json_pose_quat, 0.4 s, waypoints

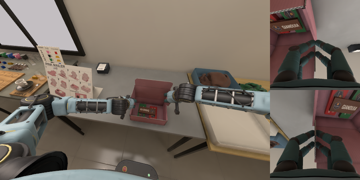R 521 -137 991, 50 5 -86, -13 99 -2, 0, tips 18 -6 129, 19 7 130, -19 6 130, -19 -6 130. L 484 111 946, 65 -7 -75, 15 99 3, 0, tips 19 7 130, 19 -6 130, -19 -8 131, -19 7 131. Base. Camera 130 14 1482, 65 12 -75, 19 -98 0
{"right": {"position": [0.521, -0.137, 0.991], "rotation": [0.261, -0.066, 0.963, 0.006], "gripper": 0.000, "thumb": [0.018, -0.006, 0.129], "index": [0.019, 0.007, 0.130], "middle": [-0.019, 0.006, 0.130], "ring": [-0.019, -0.006, 0.130]}, "left": {"position": [0.484, 0.111, 0.946], "rotation": [0.351, 0.073, 0.934, -0.012], "gripper": 0.000, "thumb": [0.019, 0.007, 0.130], "index": [0.019, -0.006, 0.130], "middle": [-0.019, -0.008, 0.131], "ring": [-0.019, 0.007, 0.131]}, "base": [0.000, 0.000, 0.000]}

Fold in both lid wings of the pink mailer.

{"right": {"position": [0.519, -0.128, 0.990], "rotation": [0.265, 0.045, 0.963, 0.000], "thumb": [0.018, 0.021, 0.112], "index": [0.019, -0.030, 0.099], "middle": [-0.019, -0.032, 0.098], "ring": [-0.019, 0.032, 0.098]}, "left": {"position": [0.481, 0.087, 0.945], "rotation": [0.356, -0.059, 0.933, 0.012], "thumb": [0.019, 0.006, 0.130], "index": [0.019, -0.003, 0.129], "middle": [-0.019, -0.004, 0.129], "ring": [-0.019, 0.001, 0.129]}}
